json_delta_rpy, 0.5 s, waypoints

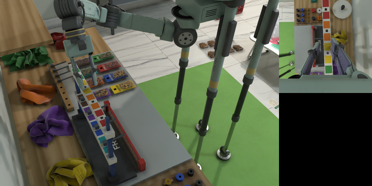R 760 254 1103, 0 50 -87, 100 -1 -1, 33. Base. Camera 915 1002 1742, -31 -67 -68, -91 42 0

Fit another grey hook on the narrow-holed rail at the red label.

{"arm": {"position": {"x": -38.1, "y": -98.6, "z": 23.3}, "rotation": {"roll": -1.0, "pitch": 0.6, "yaw": -17.5}, "grip": 0.23}, "base": {"forward": -0.1, "left": 0.0, "turn_left": 0.0}}
